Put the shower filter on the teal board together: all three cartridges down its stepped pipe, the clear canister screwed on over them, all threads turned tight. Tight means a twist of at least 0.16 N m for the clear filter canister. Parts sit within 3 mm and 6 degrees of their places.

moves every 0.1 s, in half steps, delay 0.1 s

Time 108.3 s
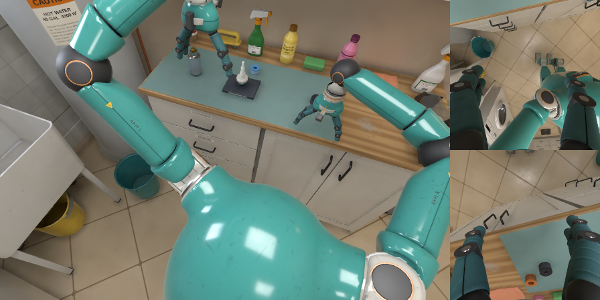C556 R582663385500600500418500557126t500425646i512574647m488574647e624614325 L486595386499600500583500444126t500575645i512426647m488426647e432573350

hold
E490498
E465493
E432486
E403481
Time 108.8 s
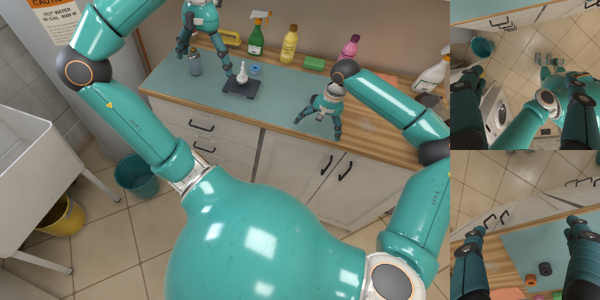C556 R582663385500600500418500557126t500425646i512574647m488574647e624614325 L486595386499600500583500444126t500575645i512426647m488426647e432573350

E388478
E392478
E415483
hold
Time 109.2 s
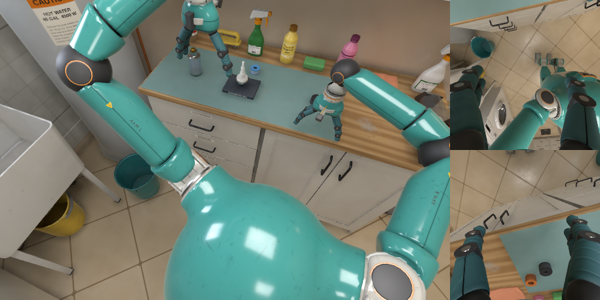C556 R582663385500600500418500557126t500425646i512574647m488574647e624614325 L486595386499600500583500444126t500575645i512426647m488426647e432573350

hold
hold
hold
hold
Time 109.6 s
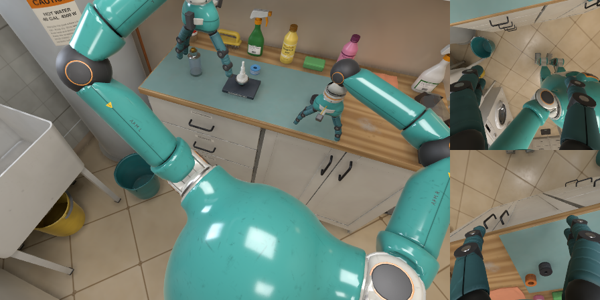C556 R582663385500600500418500557126t500425646i512574647m488574647e624614325 L486595386499600500583500444126t500575645i512426647m488426647e432573350

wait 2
R489498482t500506500i500494500m500494500
R476496464t500512500i500488500m500488500
R463492445t500511500i500489500m500489500
R452490433t500509499i500490499m500490499
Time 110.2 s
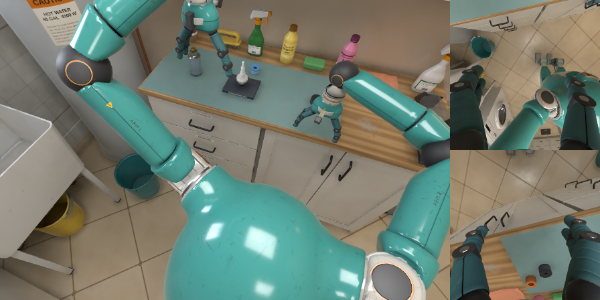C556 R577662378500600500418500557110t500436646i512563647m488563647e625614324 L486595386499600500583500444126t500575645i512426647m488426647e432573350

R447490423t500507500i500490500m500490500e509482487
R447490423t500506500i500489500m500489500
R450490426t500506500i500488500m500488500
R455492435t500507500i500489500m500489500
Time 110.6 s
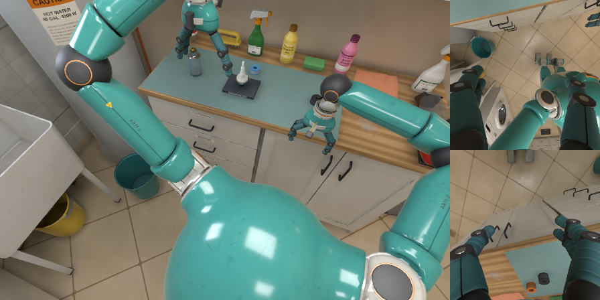C556 R566660362500600501418500557089t500444646i512550647m488550647e627610321 L486595386499600500583500444126t500575645i512426647m488426647e432573350

R466494450t500507500i500489500m500489500
R478496468t500508500i500495500m500495500
R487498484t500508500i500495500m500495500
Rt500509500i500496500m500496500
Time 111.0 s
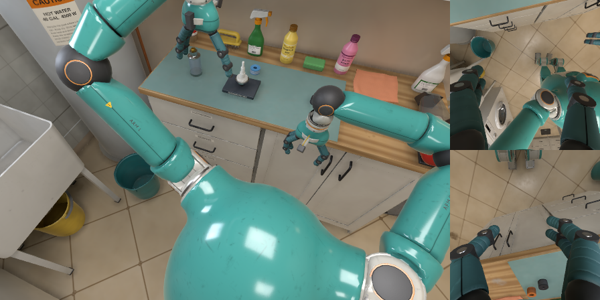C556 R560659354500600501418500557073t500452646i512541647m488541647e626609322 L486595386499600500583500444126t500575645i512426647m488426647e432573350

R500500500t500509500i500496500m500496500
Rt500507499i500492499m500492499
Rt500502500i500499500m500499500
R500498500t500507499i500495499m500495499 L500498500
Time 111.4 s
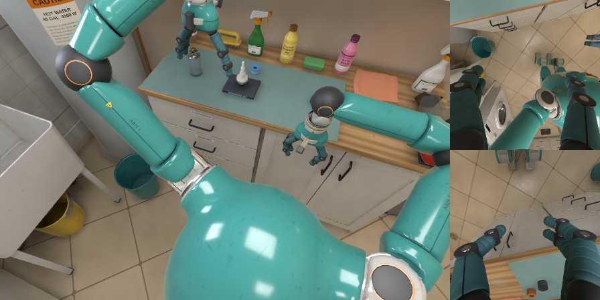C556 R560659354500600500418500557056t500461645i512535646m488535646e626609322 L486595386499600500583500444126t500575645i512426647m488426647e432573350

R500486500t500501500i500502500m500502500e497498500 L497488497e497492497
R498466499501500498500t500499500e494492500 L495470493501500498500e493476496
R498450499504500498500e490482497 L497452492504500498500e490462499
R498442499e489474491 L497442495e493454502
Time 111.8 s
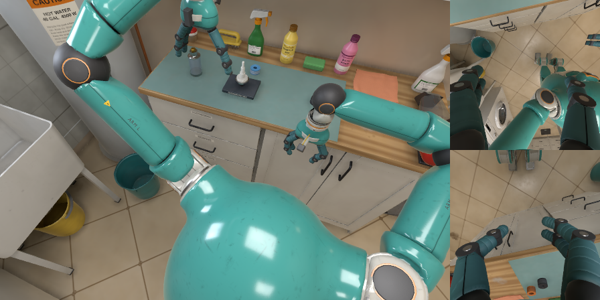C556 R560652354501600502418500557057t500462645i512536646m488536646e625606321 L485589385500600501583501444126t500575645i512426647m488426647e431568350

R498446499501500498500e488470487 L497446497501500498500e496450499
R498456499e486468483 L498456499e495450493
R500462500e486472480 L500462500e499448489
R502468501499500502500e484478476 L505466504499500502500e505446485
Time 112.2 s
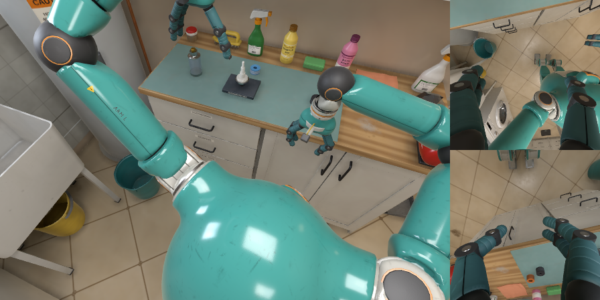C556 R560642354502600503418500557058t500462645i512536646m488536646e622600318 L485579384501600502583500444126t500575645i512426647m488426647e430557348

R502486501496500502500e484488473 L508482509497500503500e509444484
R503504503496500502500e489508485 L510502513496500502500e510468495
R502510504497500503500 L507508511e506494505
R500510503
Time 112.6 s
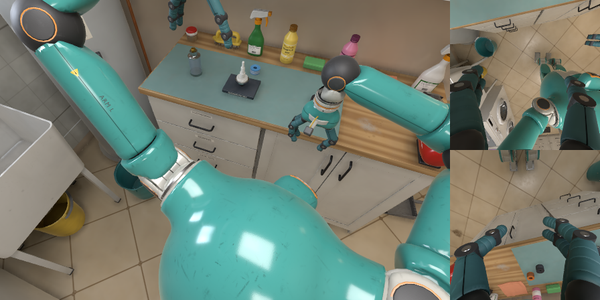C556 R560640354500600500418500557058t500462645i512536646m488536646e619600314 L486576386499600499583500444126t500575645i512426647m488426647e433550347

L498494499
hold
hold
L498500499500498500500
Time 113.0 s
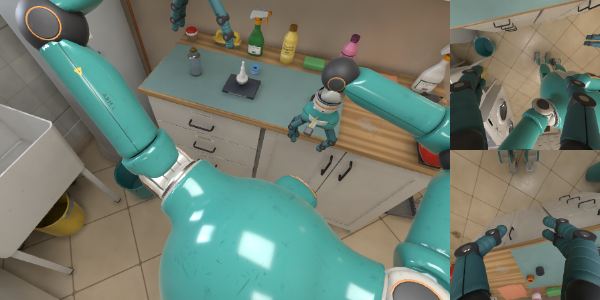C556 R560640354500600500418500557058t500462645i512536646m488536646e620600314 L486576386499600500583500444126t500575645i512426647m488426647e432551347

L495502503500494500500
L490502505501488498500
L484504507501482498500
L479506509501476498500
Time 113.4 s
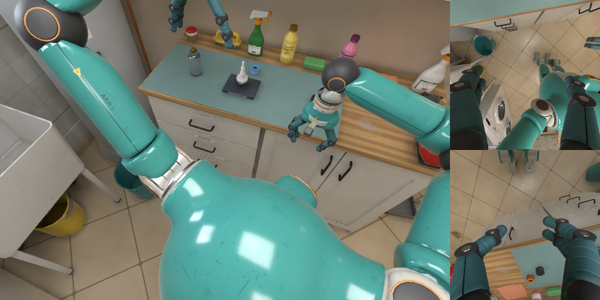C556 R560640354500600500418500557058t500462645i512536646m488536646e620600314 L485577387500600500586500449126t500575645i512426647m488426647e430551347

L477510512501468496500
L473514514501464496500
L469518515500460494500
L467520517500454494500
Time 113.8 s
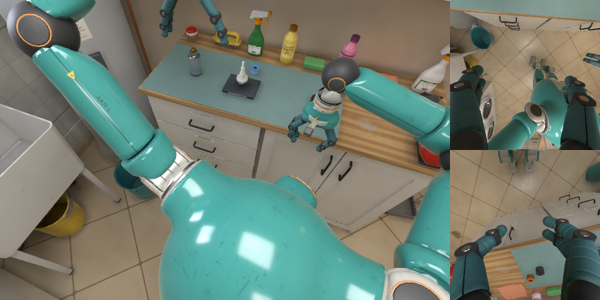C556 R560640354500600500418500557058t500462645i512536646m488536646e620600314 L479580390502600501596498471126t500575645i512426647m488426647e425555347

L466524518498450493500
L467530520497446495500
L469534521494444495500
L473540519494442495500e468532510
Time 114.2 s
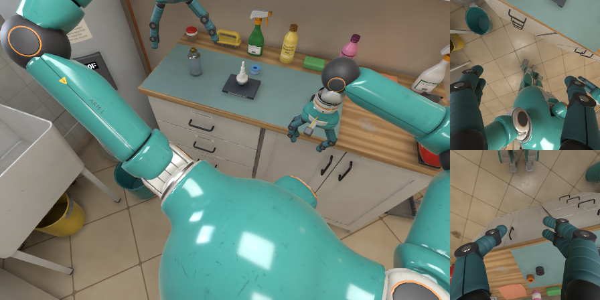C556 R560640354500600500418499557058t500462645i512536646m488536646e620600314 L472587394507600500599493515126t500575645i512426647m488426647e418560348

L477544520492440494500e469538515
L483548520491440495500e473540516
L489552519490440497500e477540520
L496554517490440497500e479542524
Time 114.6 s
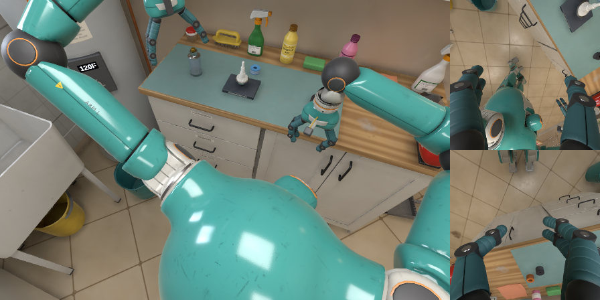C556 R560640354499600500418500557058t500462645i512536646m488536646e620600315 L468597398511599498582491557126t500575645i512426647m488426647e412569352

L503554515487440497500e484540525
L511560515486440498500e490542531
L520558514487444500500e496540533
L528556511487446502500e500538537
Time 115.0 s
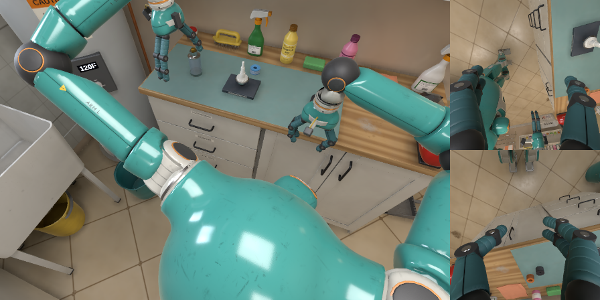C556 R560640354500600500418500557058t500462645i512536646m488536646e620600315 L470608401514599495554496584126t500575645i512426647m488426647e409578358

L533552504489446504500e504534538
L538550501490448505500e510530538
L543550499490452505500
L545548496489454507500
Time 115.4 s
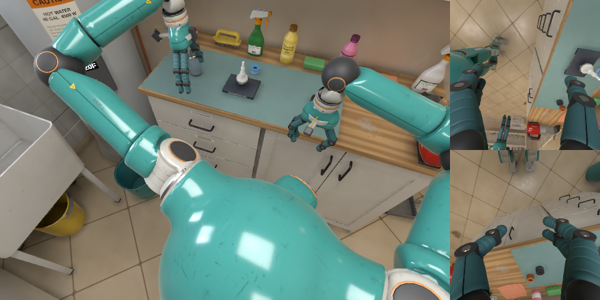C556 R560640354500600500418500557058t500462645i512536646m488536646e620600314 L478620402513599493518504598126t500575645i512426647m488426647e411585366

L545538494494456508500e521520537
L545536491495458509500e524512534
R501500498 L546532486496462507500e527506531
L543530487498464509500e526504528
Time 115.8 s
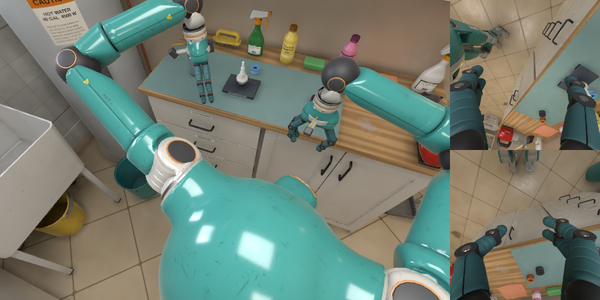C556 R560640354500600500418500557058t500462645i512536646m488536646e620600314 L489629400509599492483509598126t500575645i512426647m488426647e417588374

L540524487501466508500e526500525
L537524487502468507500e527500523
L533520486502472507500e524496521
L529518485502476507500e523496519
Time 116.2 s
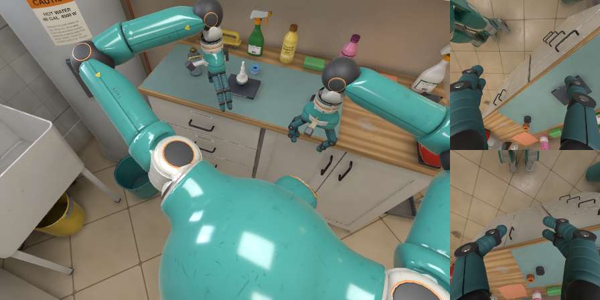C556 R560640354500600500418500557058t500462645i512536646m488536646e620600314 L497634397504600495460506591126t500575645i512426647m488426647e423588379

L526514488503478505500e521494515
L522514490503480505500e518494513
L518506492503484503500e513496509
L512506492503488503500e515494507
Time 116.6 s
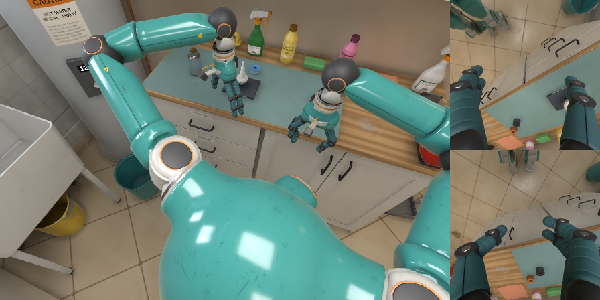C556 R560640354500600500418500557058t500462645i512536646m488536646e620600314 L501637395501600498448502585126t500575645i512426647m488426647e427587382

L509506492503490503500
L507504495502492501500
L504502498
hold
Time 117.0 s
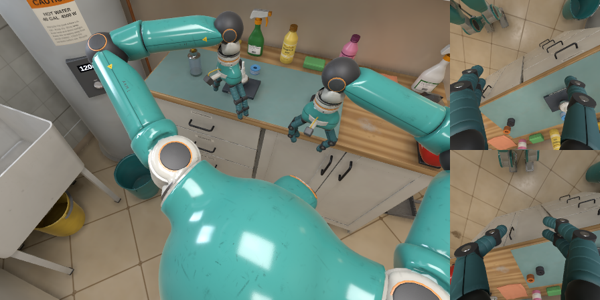C556 R560640354500600500418500557058t500462645i512536646m488536646e620600314 L503638394500600500442500581126t500575645i512426647m488426647e429586383

hold
hold
B501502501
B504506502
B507510504
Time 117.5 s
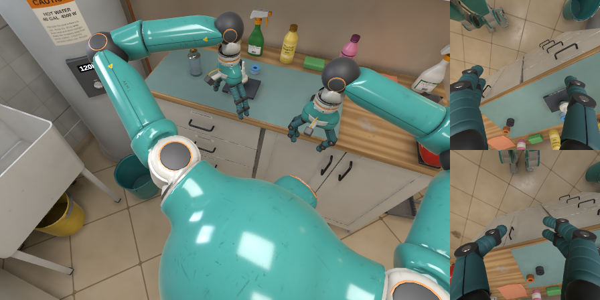C556 R560640355500600500418499557058t500462645i512536646m488536646e619600316 L502637394500600500442500581126t500575645i512426647m488426647e428586384

B509514505
B511517507
B513520508
B516524509
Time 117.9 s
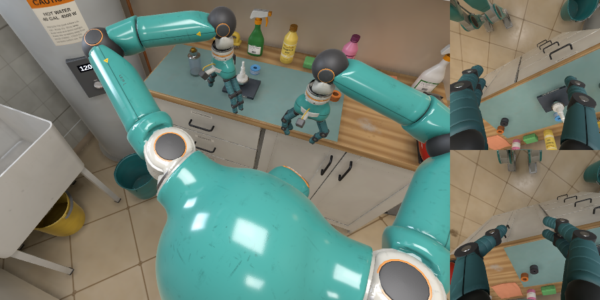C556 R555640364500600500417499555058t500462645i512536646m488536646e615600325 L497637402500600500440500580126t500575645i512426647m488426647e423586390

B518527510
B519530511
L499502501 B521532512
B522534513
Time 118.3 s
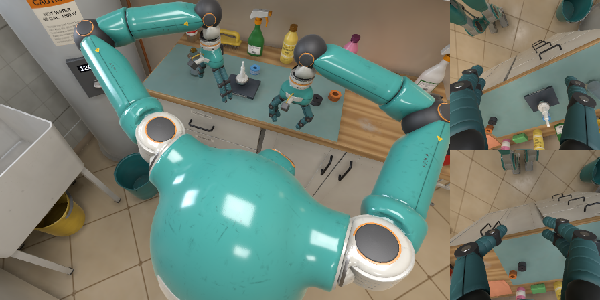C556 R545640381500600500415500552058t500462645i512536646m488536646e608600343 L485638417500600500437500578126t500575645i512426647m488426647e413587401

B523535514
B524537515
B525538515
B525539515
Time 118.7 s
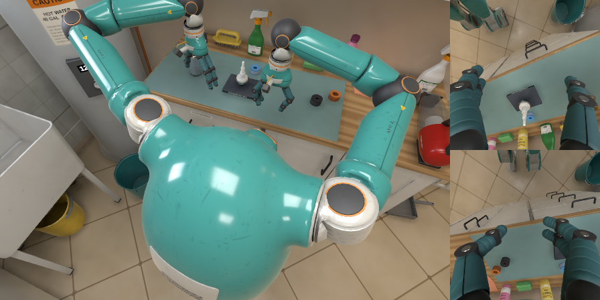C556 R535640398500600500413500549058t500462645i512536646m488536646e598600364 L474638431500600500434500575126t500575645i512426647m488426647e401586414

B525540515
B525539515
B525539515
B524537514
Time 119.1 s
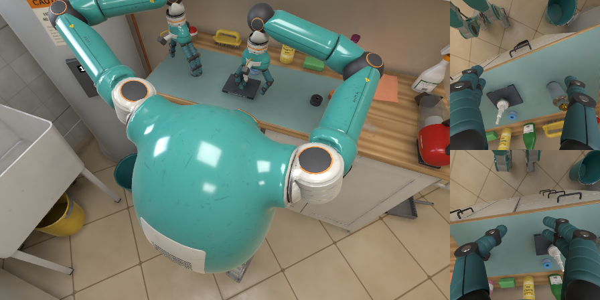C556 R519640420500600500410500544058t500462645i512536646m488536646e586600386 L457638450500600500431500572126t500575645i512426647m488426647e387586427

B524536514
B523534513
B521533512
B519531512
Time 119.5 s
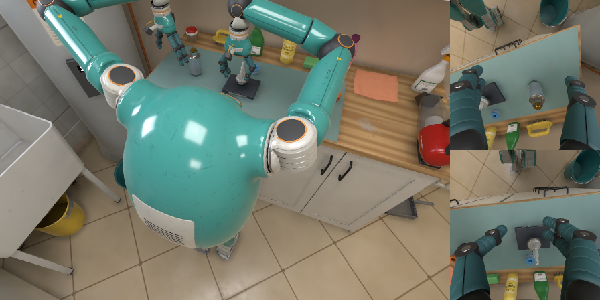C556 R509640434500600500409500541058t500462645i512536646m488536646e574600406 L445638462500600500428500570126t500575645i512426647m488426647e374586438

B518528511
B516524510
B514521508
B512518507
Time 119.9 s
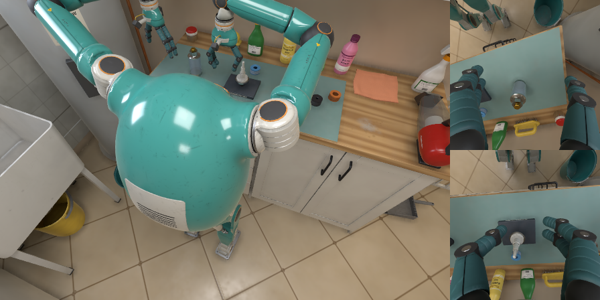C556 R499640446500600500408500538058t500462645i512536646m488536646e566600419 L434638472500600500426500567126t500575645i512426647m488426647e364586446

B510515505
B507511504
B505507503
hold
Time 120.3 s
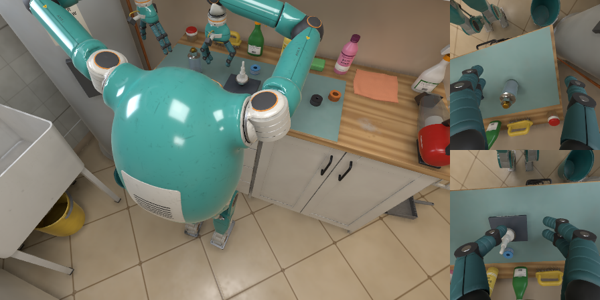C556 R494640451500600500407500537058t500462645i512536646m488536646e561600426 L429638477500600500425500566126t500575645i512426647m488426647e360587450

hold
hold
hold
hold
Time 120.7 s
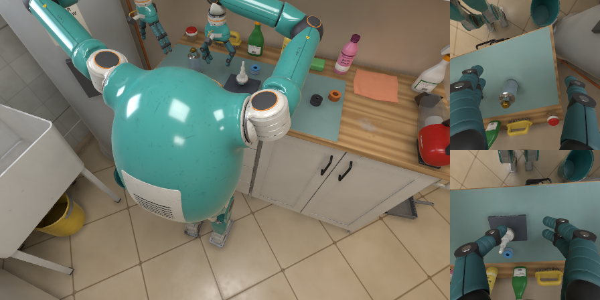C556 R494640451500600500407500537058t500462645i512536646m488536646e561600426 L430638476500600500425500566126t500575645i512426647m488426647e360586450

hold
hold
hold
R523504501500502500500e522490486
R549510499500506500500e544482472
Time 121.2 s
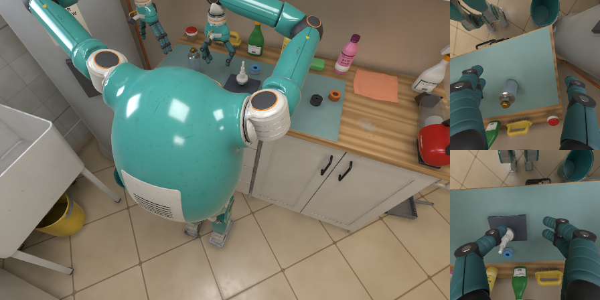C556 R495640451500600500407500537058t500462645i512536646m488536646e563599425 L430638476500600500425500566126t500575645i512426647m488426647e360586450

R576514499500508500500e563494461
R590518498501510502500e572510452
R600518498503512500500
R603518498502512499500
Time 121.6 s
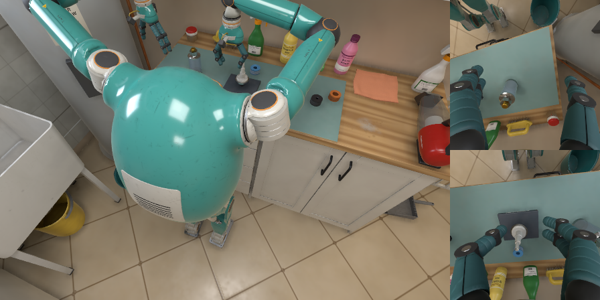C556 R515644451499600501410499544058t500462645i512536646m488536646e578600415 L430638477500600500425500566126t500575645i512426647m488426647e360586450

R603520498500510500500
R603520498500510500500
R603520498502512499500
R603520498502512499500
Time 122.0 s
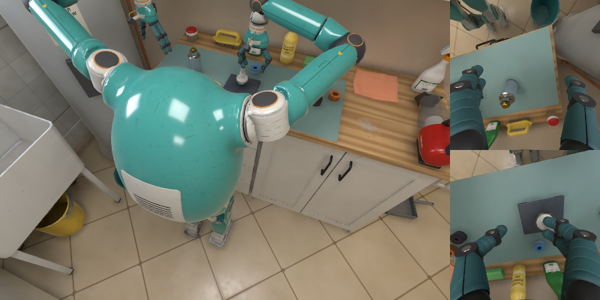C556 R534648450499600502414498551058t500462645i512536646m488536646e591603401 L430638477500600500425500566126t500575645i512426647m488426647e360586450

R606520499502512499500
R606520499502512499500
R603522498502512499500
R603522498502512499500e526500444
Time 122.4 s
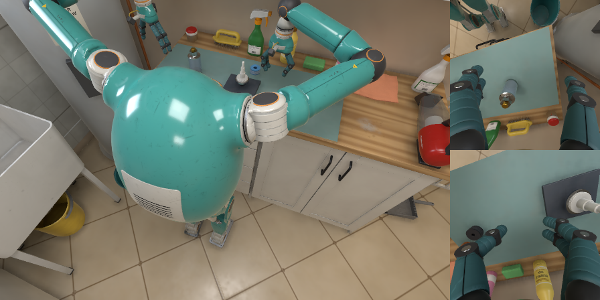C556 R559653450500600503419498559058t500462645i512536646m488536646e599606387 L430638476500600500425500566126t500575645i512426647m488426647e360586450

R603522498502512499500e519496449
R603520498502512499500
R602520497502512499500
R602524497502510499500
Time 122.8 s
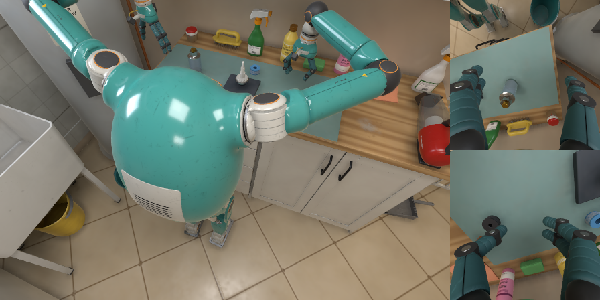C556 R579656449500600504424498565058t500462645i512536646m488536646e603606377 L429637476500600500425500566126t500575645i512426647m488426647e360586450

R603524498502510499500
R603524498502512499500
R602524497502512499500
R599524499502512499500
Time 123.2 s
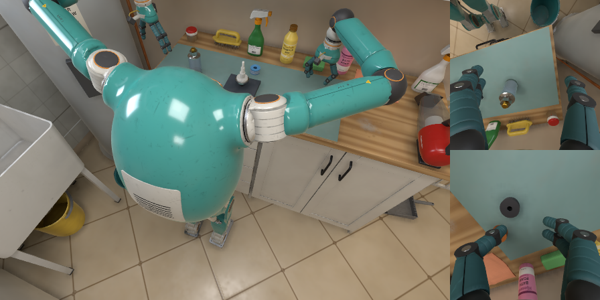C556 R604662449501600505430497572058t500462645i512536646m488536646e604608372 L430638476500600500425500566126t500575645i512426647m488426647e360586450

R594528500502512499500
R583530498502510499500
R560530498500506497500
R533524498
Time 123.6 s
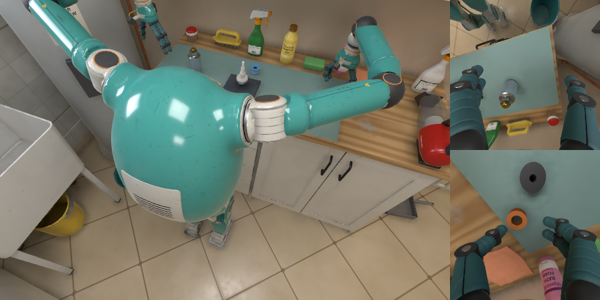C556 R621668448501600505436497576058t500462645i512536646m488536646e604611373 L430638477500600500425500566126t500575645i512426647m488426647e360586450

R513514500
R504506502502502499500
R500502500
hold
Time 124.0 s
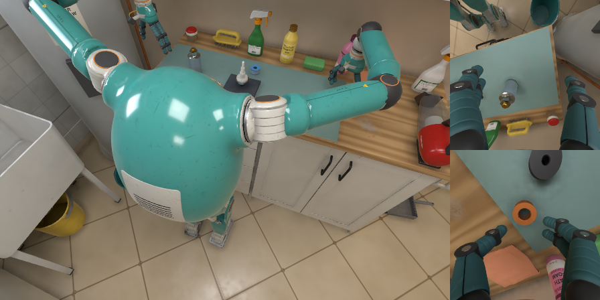C556 R624670448502600506436497577058t500462645i512536646m488536646e604612373 L429638477500600500425500566126t500575645i512426647m488426647e360586450

R500500500
hold
R498502501
R495516496
R490532493
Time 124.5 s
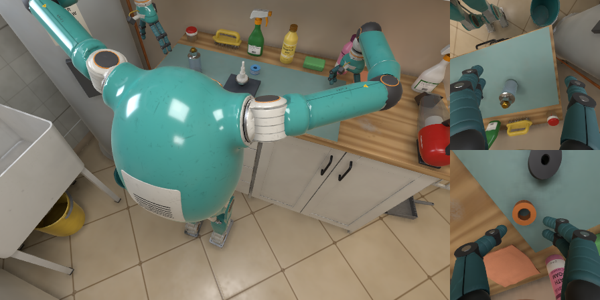C556 R623673448502600506436497577058t500462645i512536646m488536646e604613373 L429638477500600500425500566126t500575645i512426647m488426647e360586450

R490540493
R495542496
R497536500
R497528500
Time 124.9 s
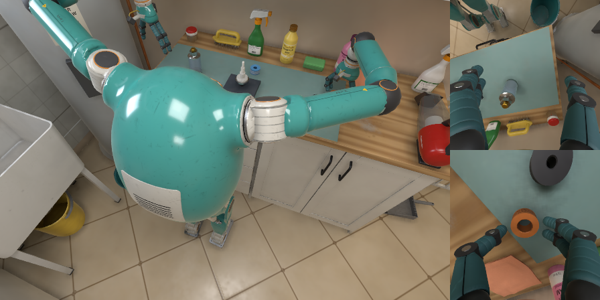C556 R622681447502600506436497577058t500462645i512536646m488536646e605616372 L430638477500600500425500566126t500575645i512426647m488426647e360586450

R500516500
R500508500
hold
hold
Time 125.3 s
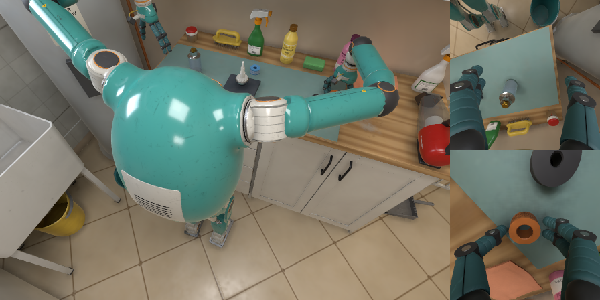C556 R622683447502600506436497577058t500462645i512536646m488536646e605617372 L430638477500600500425500566126t500575645i512426647m488426647e360586450

hold
Rt500505500i500495500m500495500
hold
Rt500505500i500495500m500495500
Rt500505500i500495500m500495500
Rt500505500i500495500m500495500
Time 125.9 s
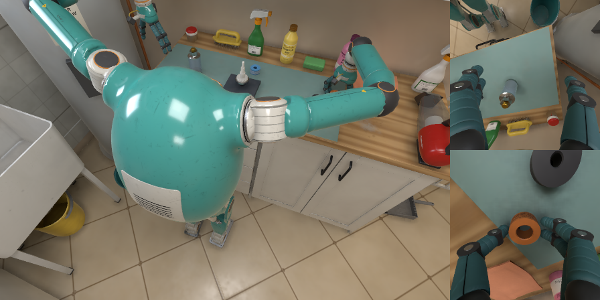C556 R622682447502600506436497577048t500467646i512532646m488532646e605617372 L429638477500600500425500566126t500575645i512426647m488426647e360586450

Rt500505500i500495500m500495500
Rt500500499i500499500m500495500
Rt500507498i500495499m500496499
Rt500521493i500485496m500486496
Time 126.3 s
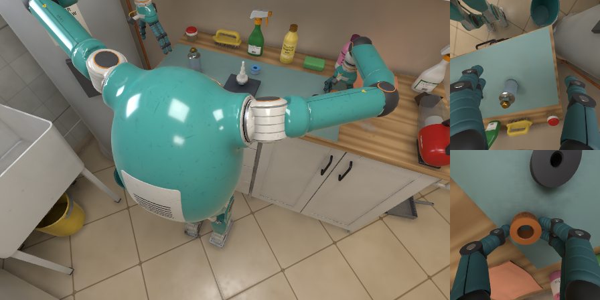C556 R622682447502600506436497577042t500469645i512529647m488528647e605617372 L429638477500600500425500566126t500575645i512426647m488426647e360586450

Rt500533487i500476492m500477492
R500488500t500534485i500473491m500474491
R496470501t500534485i500472490m500473490
R484452502
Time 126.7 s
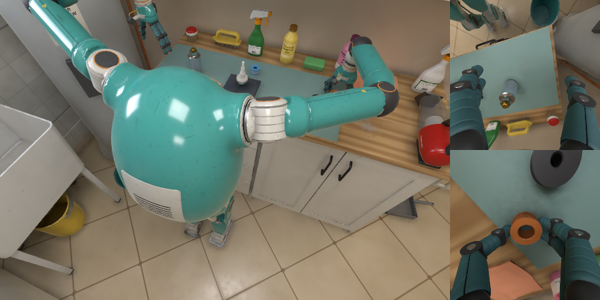C556 R621680447502600506436497577038t500472644i512528646m488527646e605616372 L430638477500600500425500566126t500575645i512426647m488426647e360586450

R466442505t500533486
R446438510
R426438510
R413444507e498472507
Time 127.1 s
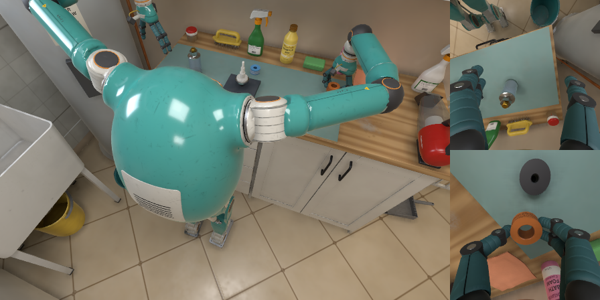C556 R610667449502600506436497577038t500472644i512528646m488527646e605611372 L430638477500600500425500566126t500575645i512426647m488426647e360586450

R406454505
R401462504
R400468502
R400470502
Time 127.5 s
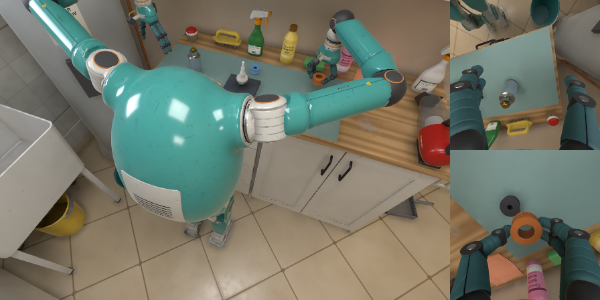C556 R589659450503600506436497577038t500472644i512528646m488527646e604607374 L430638476500600500425500566126t500575645i512426647m488426647e360586450

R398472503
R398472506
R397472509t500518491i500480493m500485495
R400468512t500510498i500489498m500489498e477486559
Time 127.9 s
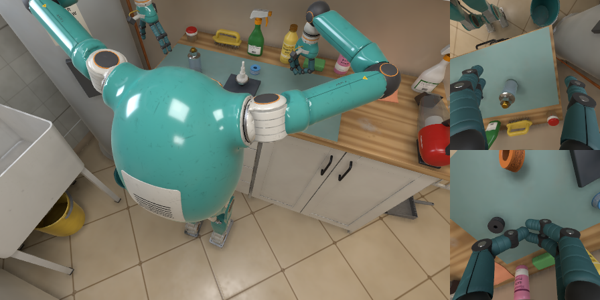C556 R568653451503600506436497577000t500500634i512505639m488505639e601606383 L429638476500600500425500566126t500575645i512426647m488426647e360586450

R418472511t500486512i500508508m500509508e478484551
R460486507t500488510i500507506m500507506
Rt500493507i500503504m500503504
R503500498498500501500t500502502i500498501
